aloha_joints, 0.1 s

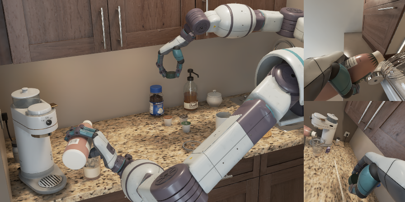R joints 111 3 -85 92 -107 70 -132, 597 331 358, 1 -1 -100, 70 71 0, 34, tips 21 29 153, 30 83 155, 6 84 155. L joints -39 61 23 109 111 89 -54, 396 815 225, 49 87 0, 11 -6 -99, 40, tips 21 -30 151, 29 -95 152, 5 -85 152. Torso joints 549. Camera -915 1001 867, 87 -33 -36, -37 -93 -4
[-0.677, 1.064, 0.409, 1.901, 1.936, 1.552, -0.942, 0.33, 0.021, -0.030, 0.151, 0.029, -0.095, 0.152, 0.005, -0.085, 0.152, 1.946, 0.059, -1.484, 1.613, -1.870, 1.213, -2.298, 0.28, 0.021, 0.029, 0.153, 0.030, 0.083, 0.155, 0.006, 0.084, 0.155, 0.549]

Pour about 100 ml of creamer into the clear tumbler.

[-0.685, 1.063, 0.418, 1.907, 1.941, 1.547, -0.950, 0.21, 0.026, -0.069, 0.139, 0.029, -0.068, 0.148, 0.006, -0.078, 0.150, 1.945, 0.061, -1.484, 1.616, -1.870, 1.213, -2.297, 0.16, 0.025, 0.072, 0.137, 0.029, 0.054, 0.144, 0.007, 0.069, 0.149, 0.549]
